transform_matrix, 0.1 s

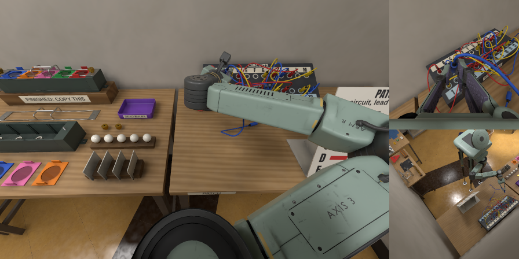R 764 -134 1049, 86 -46 -23, -51 -81 -30, 15. Base. Head -2 47. Camera 236 -3 1312, 68 -2 -73, -3 -100 0
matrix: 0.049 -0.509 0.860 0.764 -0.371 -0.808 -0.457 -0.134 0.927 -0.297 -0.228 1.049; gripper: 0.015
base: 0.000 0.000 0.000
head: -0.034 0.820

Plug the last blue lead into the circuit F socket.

matrix: 0.096 -0.507 0.857 0.782 -0.372 -0.817 -0.442 -0.149 0.923 -0.276 -0.267 1.030; gripper: 0.000
